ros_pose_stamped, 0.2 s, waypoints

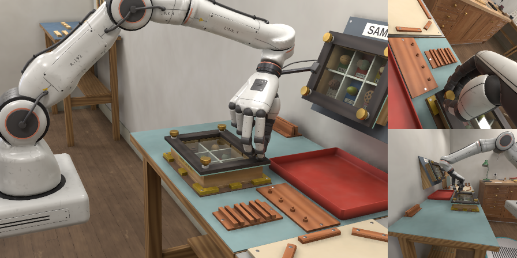R 625 -142 93, 1 0 -100, -81 -58 0, 16, tips 20 49 176, 34 87 178, 9 85 177, -14 58 82, -30 58 74. Base. Camera 14 -1145 555, 37 87 -33, 92 -39 1
pose: {position: {x: 0.6250, y: -0.1418, z: 0.0926}, orientation: {x: 0.889, y: -0.457, z: 0.004, w: 0.001}}
gripper: {position: 0.0159}
thumb: {thumb_x: 0.0202, thumb_y: 0.0488, thumb_z: 0.1758}
index: {index_x: 0.0336, index_y: 0.0866, index_z: 0.1778}
middle: {middle_x: 0.0086, middle_y: 0.0855, middle_z: 0.1770}
ring: {ring_x: -0.0141, ring_y: 0.0577, ring_z: 0.0817}
little: {little_x: -0.0304, little_y: 0.0580, little_z: 0.0740}
base: {forward: 0.0000, left: 0.0000, turn_left: 0.000}

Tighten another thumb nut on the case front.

pose: {position: {x: 0.6251, y: -0.1431, z: 0.0926}, orientation: {x: 0.762, y: -0.647, z: -0.002, w: -0.004}}
gripper: {position: 0.0019}
thumb: {thumb_x: 0.0240, thumb_y: 0.0676, thumb_z: 0.1699}
index: {index_x: 0.0319, index_y: 0.0768, index_z: 0.1746}
middle: {middle_x: 0.0084, middle_y: 0.0776, middle_z: 0.1739}
ring: {ring_x: -0.0141, ring_y: 0.0595, ring_z: 0.0807}
little: {little_x: -0.0302, little_y: 0.0583, little_z: 0.0728}
base: {forward: 0.0001, left: 0.0003, turn_left: 0.000}
